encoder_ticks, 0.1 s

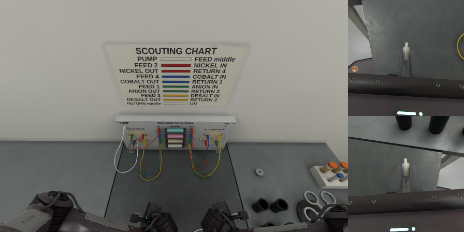R joints 25 42 -107 103 51 -97 122, 249 -250 79, 22 -58 -79, -96 -27 -7, 12. L joints 30 23 -115 94 54 -106 126, 248 144 75, 26 55 -79, 95 -29 11, 12. Torso joints 942. Base. Head 0 48. Camera 132 0 852, 67 0 -74, 0 -100 0
2328,2527,830,3216,2629,947,3432,12,2384,2314,741,3114,2661,842,3479,12,942,0,0,2048,2048,2594

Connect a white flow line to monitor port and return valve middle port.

2400,2609,797,3305,2593,1042,3372,0,2466,2285,690,3165,2620,885,3468,0,942,0,0,2048,2050,2594
